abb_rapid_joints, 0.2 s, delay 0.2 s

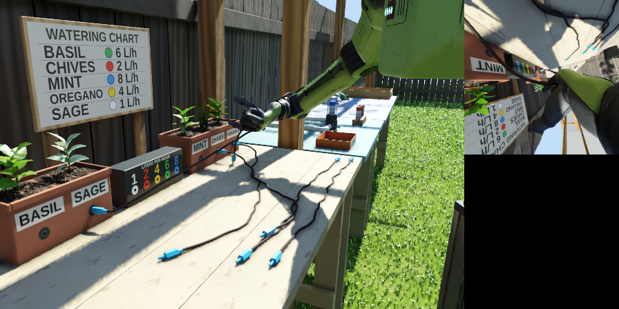R joints -25 66 48 82 -79, 374 -572 205, 92 14 36, 12 78 -61, 55, tips 15 0 124, 15 95 126, 6 44 74, -10 40 66. Torso joints 814. Base. Camera 308 523 370, 7 -96 -26, -100 -7 0
MoveAbsJ [-24.7,65.8,48.1,81.8,-78.8], vmax, fine, tool0;
g_MoveTo 54.5;
Set_thumb [15.2,-0.4,124.5];
Set_index [14.8,94.6,125.5];
Set_middle [6.3,43.7,73.9];
Set_ring [-9.9,39.9,65.9];
Set_torso [814.4];
Set_base [0.0,0.0,0.0];

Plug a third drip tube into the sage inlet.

MoveAbsJ [-25.9,66.9,46.2,84.8,-81.2], vmax, fine, tool0;
Set_thumb [15.5,-1.1,124.7];
Set_index [14.9,93.9,125.7];
Set_middle [5.3,42.7,74.9];
Set_ring [-9.9,39.9,66.0];
